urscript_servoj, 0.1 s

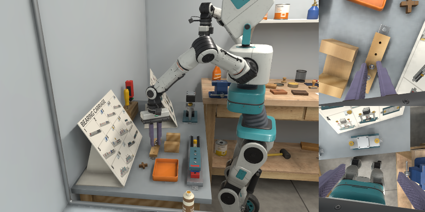R joints 140 20 -92 97 -41 98 -99, 302 -38 387, 0 0 -100, 0 -100 0, 128. L joints -41 128 3 98 -59 46 -37, 415 459 32, 0 0 -100, 74 67 0, 23. Torso joints 384. Base. Camera -16 1461 623, 35 -87 -34, -93 -37 -2
servoj([2.4480, 0.3442, -1.6024, 1.7010, -0.7130, 1.7131, -1.7333]) # right
rq_move(0) # right
servoj([-0.7131, 2.2295, 0.0440, 1.7131, -1.0354, 0.8102, -0.6478]) # left
rq_move(210) # left
set_torso([0.384])
set_base([0.000, 0.000, 0.0000])

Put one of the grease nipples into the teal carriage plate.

rq_move(255) # left
set_base([0.000, 0.000, 0.0002])
